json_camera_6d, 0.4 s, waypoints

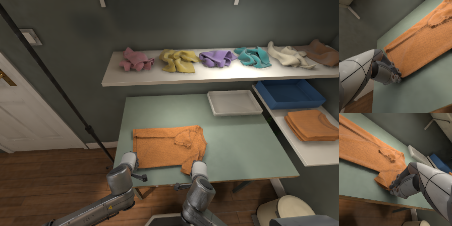R 123 303 727, 2 58 81, 25 -79 56, 0, tips 17 42 135, 26 54 136, 7 54 136, -11 52 132. L -175 272 757, -1 60 80, 9 80 -59, 0, tips 17 -40 136, 26 -53 135, 6 -52 136, -11 -52 131. Base. Camera 1574, 0 -65 -76
{"right": {"position": [0.123, 0.303, 0.727], "rotation": [-0.969, -0.189, 0.159, 0.246, -0.789, 0.563], "gripper": 0.000, "thumb": [0.017, 0.042, 0.135], "index": [0.026, 0.054, 0.136], "middle": [0.007, 0.054, 0.136], "ring": [-0.011, 0.052, 0.132]}, "left": {"position": [-0.175, 0.272, 0.757], "rotation": [0.995, -0.073, 0.061, 0.095, 0.800, -0.592], "gripper": 0.000, "thumb": [0.017, -0.040, 0.136], "index": [0.026, -0.053, 0.135], "middle": [0.006, -0.052, 0.136], "ring": [-0.011, -0.052, 0.131]}, "base": [0.000, 0.000, 0.000]}

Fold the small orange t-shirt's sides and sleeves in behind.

{"right": {"position": [0.126, 0.292, 0.703], "rotation": [-0.969, -0.188, 0.160, 0.246, -0.788, 0.564], "gripper": 0.000, "thumb": [0.019, 0.061, 0.129], "index": [0.023, 0.045, 0.132], "middle": [0.006, 0.047, 0.133], "ring": [-0.011, 0.052, 0.132]}, "left": {"position": [-0.177, 0.265, 0.745], "rotation": [0.995, -0.072, 0.062, 0.095, 0.802, -0.590], "gripper": 0.000, "thumb": [0.019, -0.063, 0.129], "index": [0.023, -0.046, 0.133], "middle": [0.006, -0.047, 0.134], "ring": [-0.011, -0.052, 0.131]}, "base": [0.000, 0.000, 0.001]}
